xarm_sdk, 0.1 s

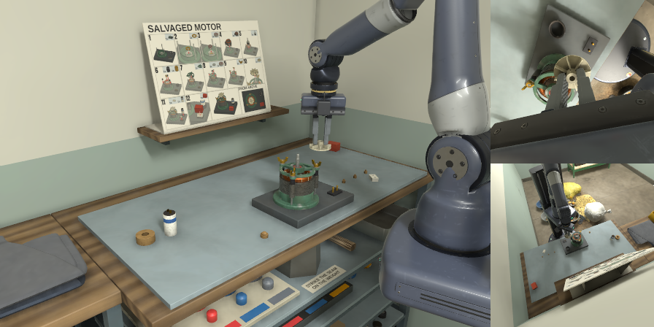R 406 -153 192, 0 -1 -100, -92 -40 0, 17. Base. Camera 60 850 514, 47 -81 -35, -87 -50 0
arm.set_servo_cartesian([405.7, -152.6, 192.2, 179.9, -0.7, -66.6])
arm.set_gripper_position(130)
base.move(0.0, 0.0, 0.0)

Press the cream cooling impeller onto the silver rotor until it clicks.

arm.set_servo_cartesian([426.8, -110.6, 210.0, 180.3, -0.1, -63.8])
arm.set_gripper_position(0)
base.move(0.1, 0.1, 0.0)
